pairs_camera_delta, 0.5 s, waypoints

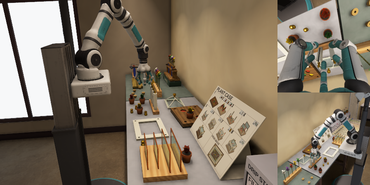R 43 -77 1605, 5 95 31, 93 -16 32, 58, tips 0 -37 147, 35 -12 147, 21 30 147, -22 30 147, -35 -11 147. Base. Camera 1430, -5 -95 -31

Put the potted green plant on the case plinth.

position x=-18 y=+64 z=+50 rotation rx=+0.7 ry=+6.0 rz=+2.2 grip=+1 thumb thumb_x=+0 thumb_y=+0 thumb_z=+1 index index_x=+0 index_y=+0 index_z=+0 middle middle_x=+0 middle_y=+0 middle_z=+0 ring ring_x=-1 ring_y=+0 ring_z=+0 little little_x=+0 little_y=+0 little_z=+0
